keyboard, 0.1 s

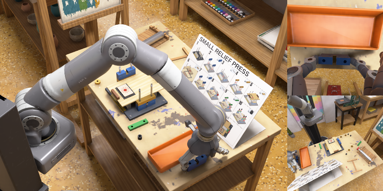R 202 1269 911, -7 99 11, 85 0 52, 86, tips 0 -58 176, 30 122 159, 0 51 178, -30 120 161. Base. Camera 1305, 0 71 71, 100 0 0

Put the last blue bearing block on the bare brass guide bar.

> r6 w1 x16 thumb 0 4 0 index 0 -2 1 middle 0 -3 -1 ring 0 -3 3
